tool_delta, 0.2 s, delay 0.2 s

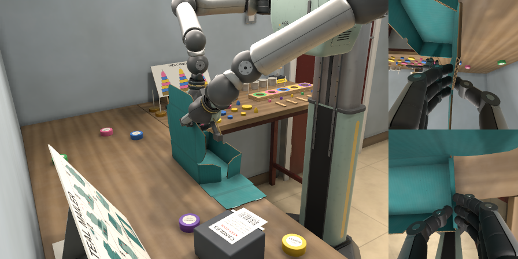R -21 459 1180, -10 99 -5, -44 0 90, 2, tips 0 -10 145, 23 8 147, 0 9 147, -23 8 147. L -20 361 956, -35 62 71, -90 -1 -43, 0, tips 0 7 142, 23 -8 146, 0 -8 146, -23 -8 145. Base. Camera 566, -2 37 93, 100 5 0

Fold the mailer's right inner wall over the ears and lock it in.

R499500516500500500498t500518492i500488496m500489496r500489496 L502499502500500499500t500481489i500510496m500512495r500514493 B500500500
